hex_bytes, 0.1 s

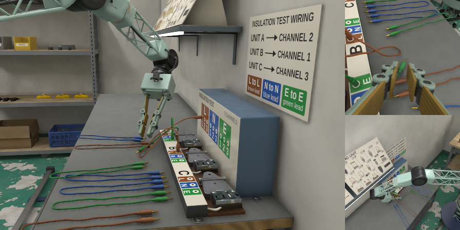R -96 335 1102, -20 74 -64, -95 0 30, 21. Base. Camera 404, 0 24 97, 100 -1 0

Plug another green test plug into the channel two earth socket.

7FF7FB804800800800E1B800800800
